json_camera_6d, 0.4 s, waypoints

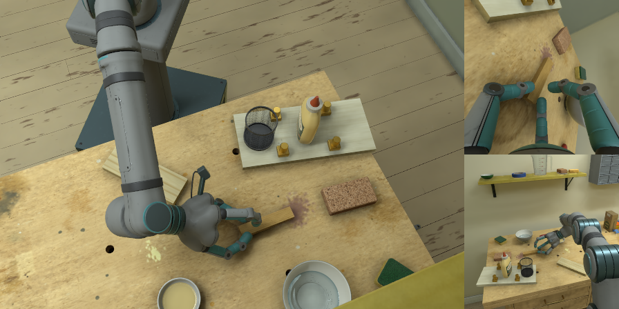R 36 161 984, 80 16 58, 42 55 -72, 29, tips 0 -26 175, 21 12 174, -20 11 174. Camera 1003, 2 -41 -91
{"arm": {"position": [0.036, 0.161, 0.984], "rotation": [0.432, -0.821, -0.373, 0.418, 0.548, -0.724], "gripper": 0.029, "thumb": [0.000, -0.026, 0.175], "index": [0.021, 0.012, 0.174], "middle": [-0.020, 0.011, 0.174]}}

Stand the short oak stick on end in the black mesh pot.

{"arm": {"position": [0.037, 0.165, 0.992], "rotation": [0.433, -0.821, -0.372, 0.417, 0.548, -0.725], "gripper": 0.050, "thumb": [0.000, -0.035, 0.179], "index": [0.030, 0.017, 0.178], "middle": [-0.030, 0.017, 0.179]}}
